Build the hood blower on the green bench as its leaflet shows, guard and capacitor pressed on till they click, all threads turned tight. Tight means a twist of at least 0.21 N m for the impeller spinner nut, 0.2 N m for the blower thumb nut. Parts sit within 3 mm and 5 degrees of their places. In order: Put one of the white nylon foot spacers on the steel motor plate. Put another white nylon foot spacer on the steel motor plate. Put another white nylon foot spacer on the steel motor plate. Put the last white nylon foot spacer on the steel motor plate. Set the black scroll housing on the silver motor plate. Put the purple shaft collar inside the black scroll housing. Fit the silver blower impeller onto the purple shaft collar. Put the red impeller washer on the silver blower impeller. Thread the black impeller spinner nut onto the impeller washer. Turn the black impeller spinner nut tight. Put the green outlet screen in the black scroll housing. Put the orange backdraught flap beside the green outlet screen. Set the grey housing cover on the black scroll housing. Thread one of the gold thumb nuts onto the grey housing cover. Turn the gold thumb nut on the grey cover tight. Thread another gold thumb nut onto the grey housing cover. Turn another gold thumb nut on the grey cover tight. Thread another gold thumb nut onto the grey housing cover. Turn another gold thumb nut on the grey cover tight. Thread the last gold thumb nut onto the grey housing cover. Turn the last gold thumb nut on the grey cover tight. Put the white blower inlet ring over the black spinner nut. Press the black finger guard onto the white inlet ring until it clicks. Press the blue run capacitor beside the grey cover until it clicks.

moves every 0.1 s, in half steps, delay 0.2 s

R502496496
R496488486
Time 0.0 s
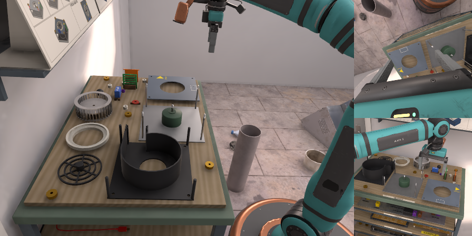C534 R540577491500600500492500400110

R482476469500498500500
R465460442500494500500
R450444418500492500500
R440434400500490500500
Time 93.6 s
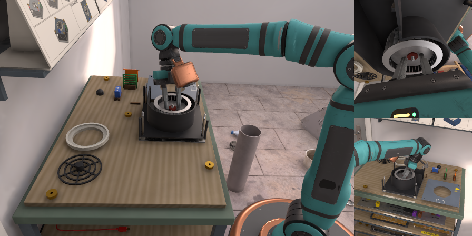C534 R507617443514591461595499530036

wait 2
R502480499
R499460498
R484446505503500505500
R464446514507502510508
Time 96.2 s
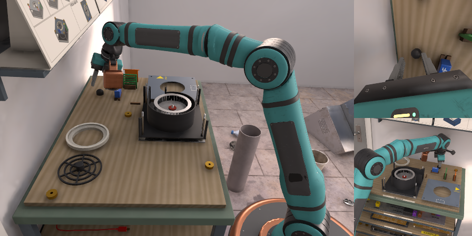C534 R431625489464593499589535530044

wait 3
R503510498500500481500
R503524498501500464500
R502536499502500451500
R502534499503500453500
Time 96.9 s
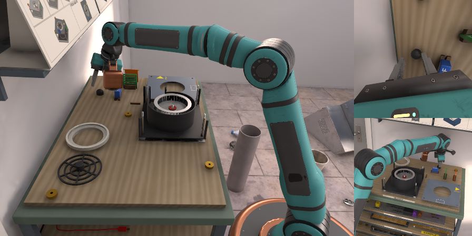C534 R432626489466594499590533530044

R503524498503500460500
R503514498502500473500
R503508498502502484500
R503502501500502493479
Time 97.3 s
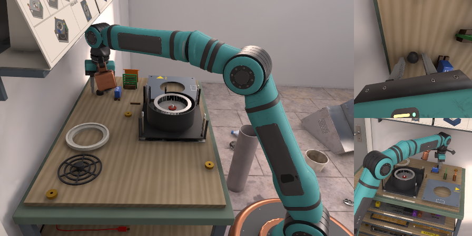C534 R431632489493600500595507530044

R502498499501500497500
hold
hold
hold
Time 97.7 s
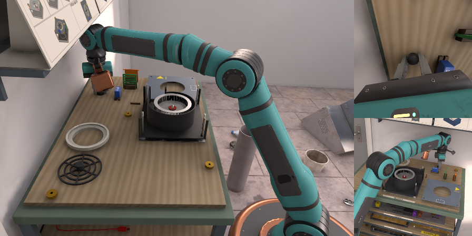C534 R432633489500600500596500530029

R502496496500500500492
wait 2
R502496499
hold
R502496499501500502500
R502488492500500507500
R505476482500500514500
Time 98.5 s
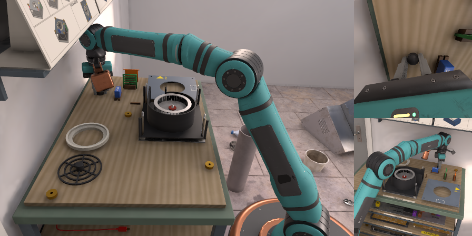C534 R432633489501600500595499530029

R513466458498500534500
R525462436498500552500
R547452415497500559500
R566442407498500556500
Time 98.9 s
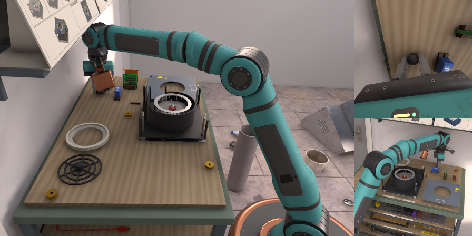C534 R432631487492600500595507530029

R585434414498498542500
R600432426501494523500
R611432436505486504500
R618438440510480489500
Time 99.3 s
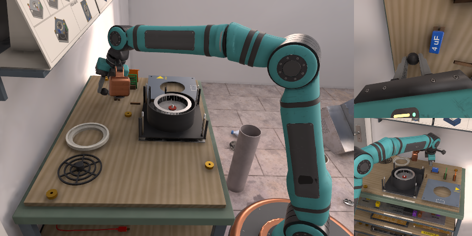C534 R442622472460592499588538530029

R626444440511474476500
R632450443512470466500
R639460446512466459500
R643470448511464457500
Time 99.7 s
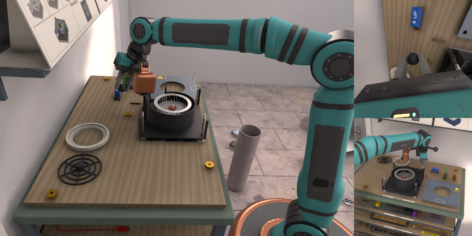C534 R462611461462593499584535541029

R645484452509466459500
R640498455507468462500
R623514461505474471500
R600526466502478477500
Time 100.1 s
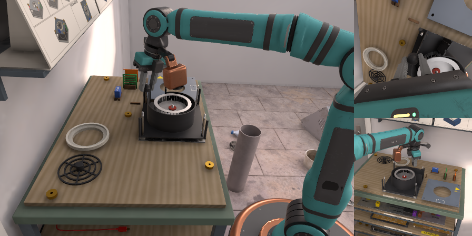C534 R489606451487599500578510561029

R569530474500486486500
R543526482500492493500
R521514489501496497500
hold
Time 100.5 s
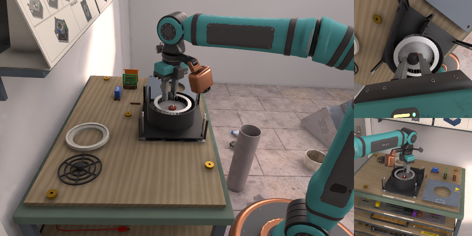C534 R504610446499600500571501570029

hold
R502498499
hold
hold
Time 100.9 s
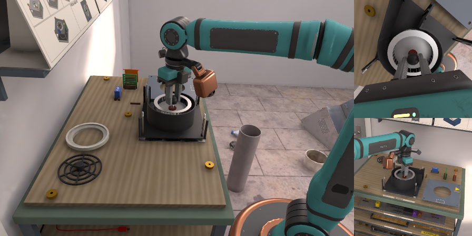C534 R507612445500600500570500572029

hold
R502500499
R503504498
R503510498499500498500
R503512498
R502512499
R502512499
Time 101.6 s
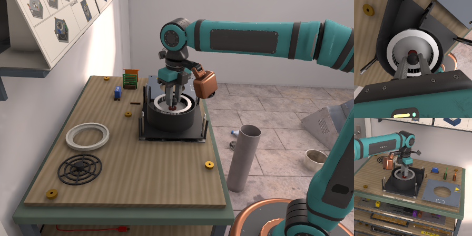C534 R507613444500600500570500572029

R502510499
R502512499
R502510499
hold
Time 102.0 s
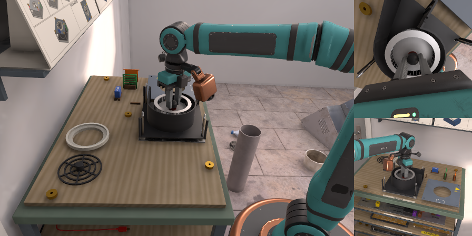C534 R507616445501600500570500572029

R502498499
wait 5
R503498501500544500500
R503498501500590500500
R503498501502622499500
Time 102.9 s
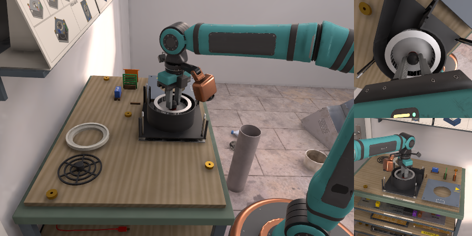C534 R507616444501600500570500571029

R503498501502630499500
R503498501503632501500
R503498501502632499500
R503498501502632499500
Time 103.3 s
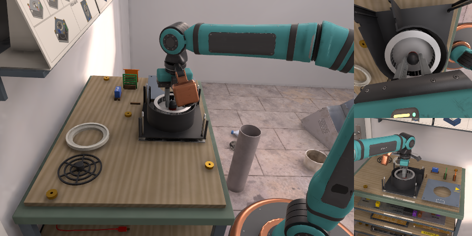C534 R507616444501600499600499508029

R504498500502632499500
R504498500502632499500
R504498500502632499500
R504498500502632499500
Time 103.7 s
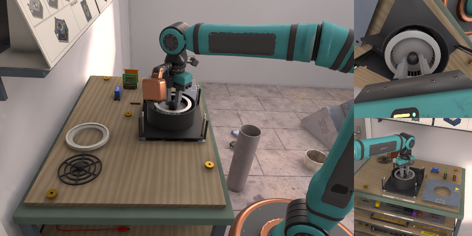C534 R507616444500600500575500434029

R504498500502632499500
R506498498502632499500
R506498498502632499500
R506498498502632499500
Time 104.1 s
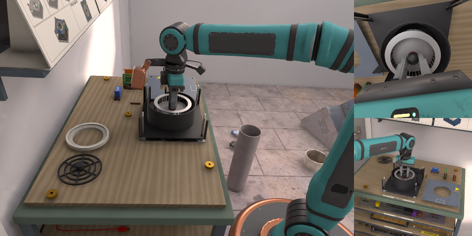C534 R507616445500600500504500400029

R506498498501632497500
R506498498501630497500
R505498497501630497500
R505498497501632497500
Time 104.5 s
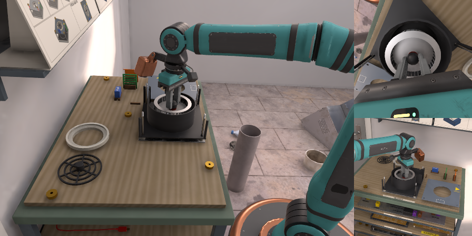C534 R507616445500600500431500427029

R505498497501632497500
R505498497501632497500
R505498497501632497500
R502498496501632497500
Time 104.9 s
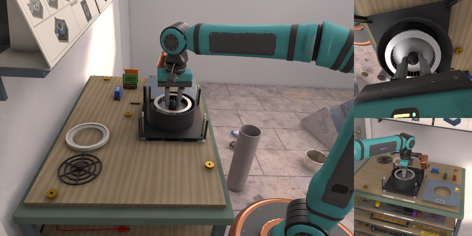C534 R507616445500600500400500499029

R502498496501632497500
R502498496499632498500
R502498496499632498500
R502498496500632500500
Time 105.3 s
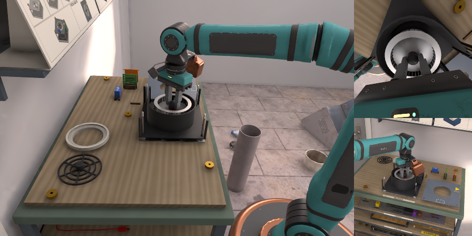C534 R507616445500600501430500571029

R502498496500622500500
R502498499500586500500
R502498499500544500510
hold
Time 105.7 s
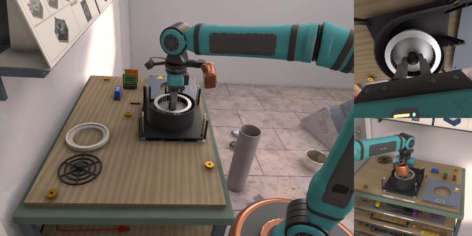C534 R507616445500600501500499600029

hold
hold
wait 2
R502496499500484500500
R502496499500464500500
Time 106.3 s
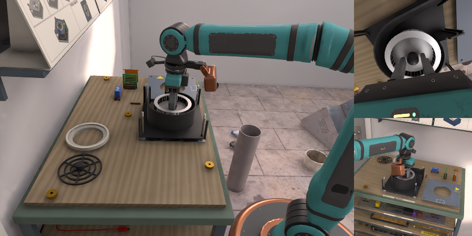C534 R507616445501600500511500599039

R502496499500428500500
R502496499500400500500
R502496499499380498500
R502498499499374498500
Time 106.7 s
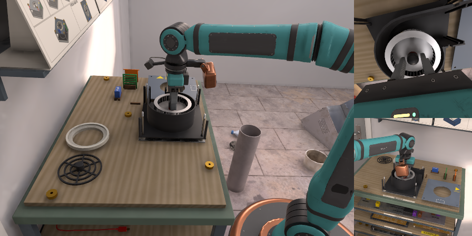C534 R507616445501600500484500599039

R502498499500372500500
R502498499498372501500
R502498499498372501500
R502498499498372501500
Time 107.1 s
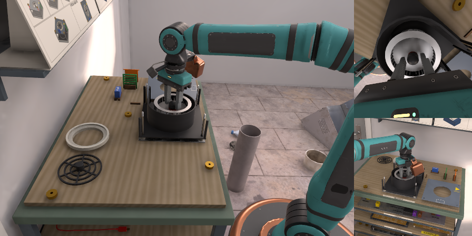C534 R507616445501600500420501560039

R502498499500372500500
R502496499501372502500
R502498499500372500500
R502498499498372501500
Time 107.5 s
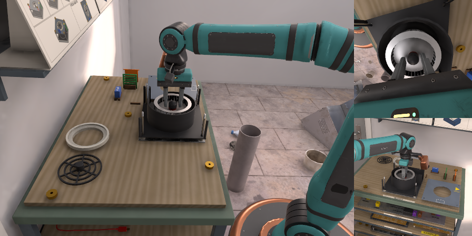C534 R507616445501600500401501485039

R502498499498372501500
R502498499498372501500
R502498499498372501500
R502498499498372501500
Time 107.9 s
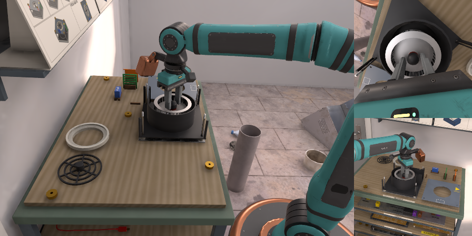C534 R507616445501600500441501419039

R502498499498372501500
R503496498500372500500
R502496499500372500500
R502496499500372500500
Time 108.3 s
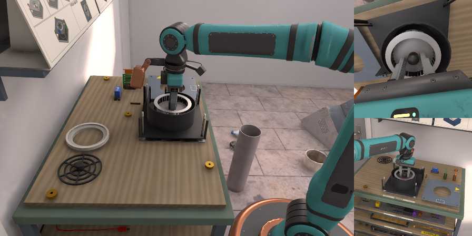C534 R507616445500600500516500401039

R502498499499372498500
R502498499499372498500
R502498499499372498500
R502498499497372499500
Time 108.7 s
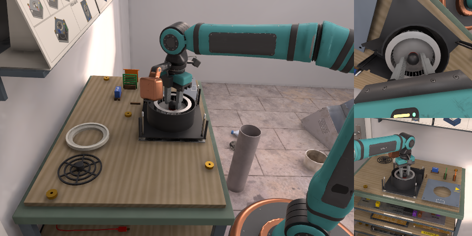C534 R507616445501600501581500441039

R502498499497372499500
R502498499500372500500
R502498499500372500500
R502498499500380500500
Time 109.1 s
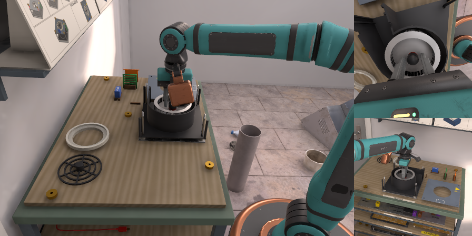C534 R507616445501600500599499516039

R502498499499416498500
R502498499500458500500
R502498499500488500500
R502496499500498500484
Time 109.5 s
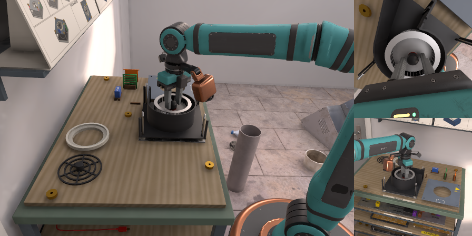C534 R507616445501600500569500572039

hold
R502498499
hold
hold
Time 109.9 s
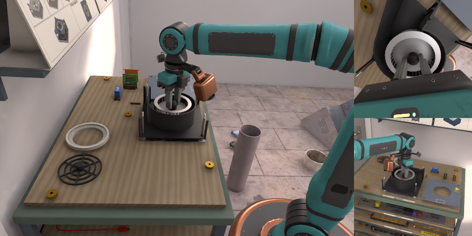C534 R507616445501600500567500574029

hold
R502498499500546500490
R502498499502590499500
R502498499502624499500
R503498501503630501500
R503498501502632499500
